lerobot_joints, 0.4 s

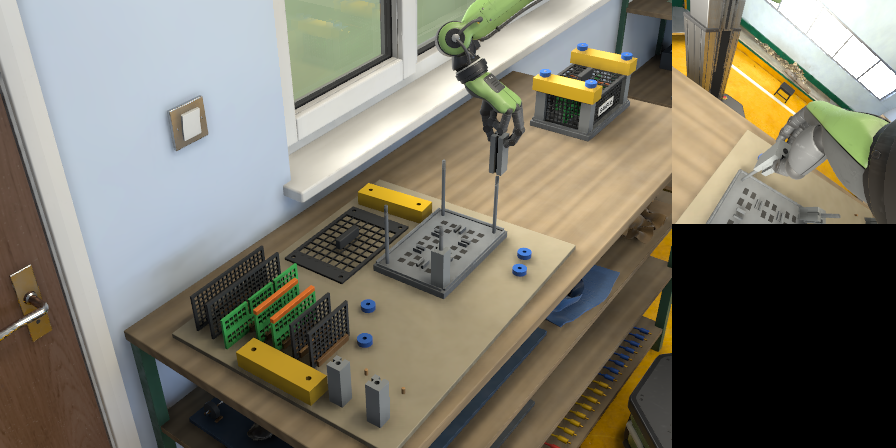R joints -61 125 52 85 42, 430 -508 262, 0 1 -100, -5 100 1, 23, tips 15 28 124, 24 66 126, 6 66 125, -10 43 56. Torso joints 810. Base. Camera 1743 195 1037, -62 -55 -55, -63 77 -6
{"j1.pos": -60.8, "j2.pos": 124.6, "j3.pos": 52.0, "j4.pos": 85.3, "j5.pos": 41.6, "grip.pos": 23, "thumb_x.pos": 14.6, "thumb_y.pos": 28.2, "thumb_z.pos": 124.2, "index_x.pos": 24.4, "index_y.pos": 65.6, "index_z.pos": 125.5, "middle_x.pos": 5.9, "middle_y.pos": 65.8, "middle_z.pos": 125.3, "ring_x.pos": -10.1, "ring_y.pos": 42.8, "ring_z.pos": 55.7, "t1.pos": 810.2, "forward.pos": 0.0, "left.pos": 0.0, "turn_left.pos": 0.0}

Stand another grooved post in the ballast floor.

{"j1.pos": -60.8, "j2.pos": 124.5, "j3.pos": 51.9, "j4.pos": 85.4, "j5.pos": 41.6, "grip.pos": 7, "thumb_x.pos": 16.5, "thumb_y.pos": 41.7, "thumb_z.pos": 121.0, "index_x.pos": 23.3, "index_y.pos": 57.8, "index_z.pos": 123.5, "middle_x.pos": 5.6, "middle_y.pos": 59.7, "middle_z.pos": 123.3, "ring_x.pos": -10.0, "ring_y.pos": 42.8, "ring_z.pos": 55.6, "t1.pos": 803.7, "forward.pos": -0.2, "left.pos": 0.0, "turn_left.pos": 0.0}
